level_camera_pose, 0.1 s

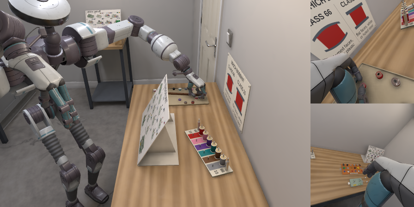R -294 374 576, 0 100 0, 77 0 -64, 119, tips 21 -14 152, 30 130 154, 6 130 155. L 240 832 1380, 5 100 -3, -84 6 54, 8, tips 24 -38 133, 26 -78 135, 8 -54 93. Base. Camera 1643, -2 53 85, 100 4 0
R426594394500600500577500436119t500500500i500500500m500500500 L560708595505600497416506554008t500500500i500500500m500500500 B500500500

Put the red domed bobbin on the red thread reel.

L560709595505600497416506554008
